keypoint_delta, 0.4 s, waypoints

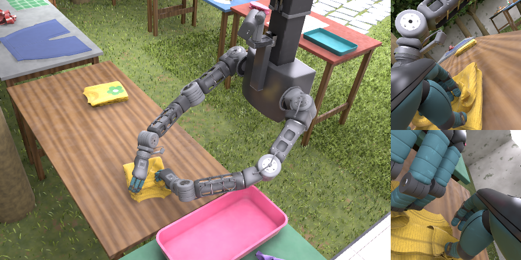R -188 1289 1147, -34 93 -15, 6 -13 -99, 31, tips 15 24 124, 21 70 125, 4 70 125, -12 69 121. L -60 1289 1183, -27 89 38, 52 46 -72, 29, tips 15 -25 124, 21 -68 125, 4 -69 125, -13 -69 122. Base. Camera 1335, 4 63 77, 100 -6 0

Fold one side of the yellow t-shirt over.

R505494490500499483500495493t500500500i500499500m500500500r500500500 L507493479497497503502501497t500500500i500499501m500500500r500500500
